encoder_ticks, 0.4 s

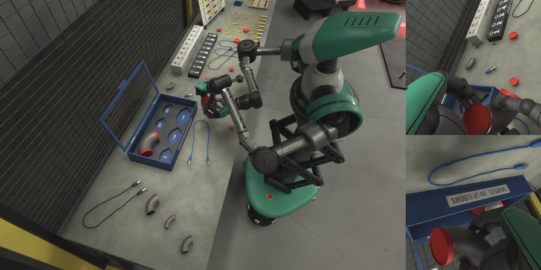R joints 86 18 -94 117 9 -99 -31, 511 3 160, 86 -50 3, 40 64 -66, 39, tips 16 27 123, 26 81 126, 5 81 126, -10 43 56, -22 42 51. L joints 71 26 -42 101 69 -86 -6, 523 18 205, 9 -2 -100, -47 88 -6, 40, tips 13 -18 124, 24 -72 125, 5 -74 125, -10 -43 56, -22 -42 51. Torso joints 241. Base. Camera 511 830 1020, 2 -60 -80, -100 -4 0
3026,2257,982,3374,2154,927,1699,39,16,27,123,26,81,126,5,81,126,-10,43,56,-22,42,51,2857,2348,1565,3192,2830,1072,1980,40,13,-18,124,24,-72,125,5,-74,125,-10,-43,56,-22,-42,51,241,0,0,2048

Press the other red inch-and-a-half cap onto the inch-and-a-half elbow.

3026,2259,981,3378,2149,927,1703,24,19,58,110,22,56,121,5,58,120,-10,43,56,-22,42,50,2879,2341,1572,3185,2841,1052,1987,25,17,-51,114,22,-56,121,5,-58,120,-11,-42,56,-22,-42,51,241,0,0,2048
